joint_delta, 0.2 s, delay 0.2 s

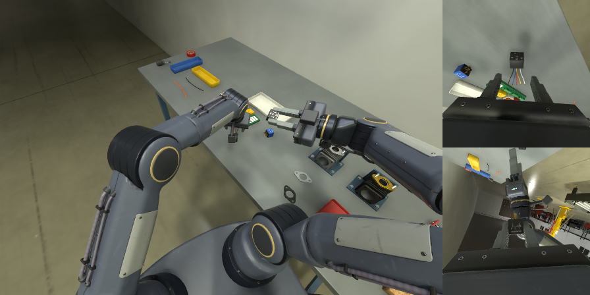R joints 3 -28 -48 126 51 62 -138, 316 -351 259, 84 48 -23, -54 75 -39, 27. L joints -54 69 1 55 -24 50 27, 473 -316 78, 33 -27 -91, 62 78 0, 58. Torso joints 442. Camera 38 -36 628, 54 -27 -80, -45 -89 0

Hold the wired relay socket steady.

R500500500500500500501473 L494514487507499484528500
